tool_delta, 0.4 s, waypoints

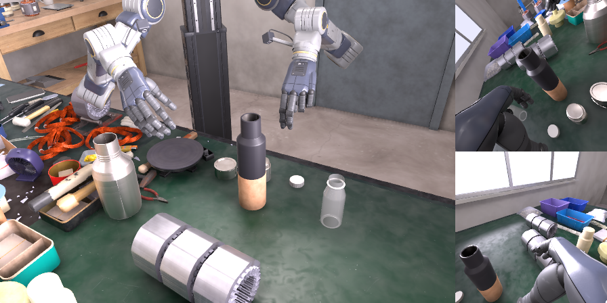R -150 383 747, 64 77 0, 7 -6 -100, 96, tips 15 -10 124, 21 104 125, 4 104 125, -13 105 122, -28 102 103. L 139 448 844, 0 100 0, 36 0 93, 75, tips 15 -3 125, 24 -93 126, 6 -93 125, -10 -40 65, -21 -39 59. Camera 646, -3 55 84, 100 5 0

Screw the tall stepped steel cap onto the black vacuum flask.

R497495577490555511500t500500500i500500500m500500500 L560479563501500544504t500503500i500500500m500500500r500500500l500500500
